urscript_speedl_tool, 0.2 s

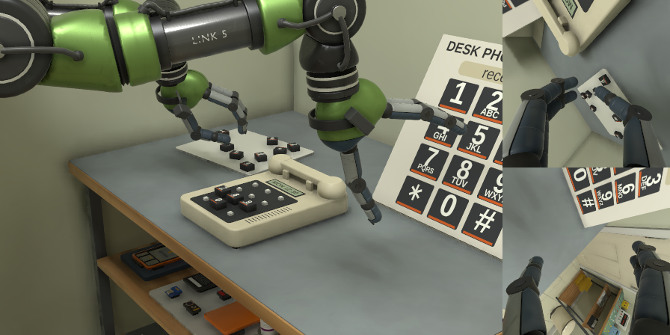R 190 327 848, 71 68 17, 66 -73 15, 126, tips 0 -75 146, 12 74 147, -12 74 147. L -45 404 1255, 70 70 17, -71 66 22, 25, tips 0 22 145, 12 -20 147, -12 -20 147. Base. Camera 1339, -1 35 93, 100 3 0

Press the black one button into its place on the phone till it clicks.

speedl(in_tool([0.001, 0.000, 0.002, 0.00, 0.00, 0.00]), a=5) # right
rq_move(0) # right
set_thumb([0.000, 0.000, 0.000]) # right
set_index([0.000, 0.000, 0.000]) # right
set_middle([0.000, 0.000, 0.000]) # right
speedl(in_tool([-0.243, 0.119, 0.047, -0.48, -0.12, 1.05]), a=5) # left
rq_move(204) # left
set_thumb([0.000, 0.000, 0.000]) # left
set_index([0.000, 0.000, 0.000]) # left
set_middle([0.000, 0.000, 0.000]) # left
set_base([0.000, 0.000, 0.00])
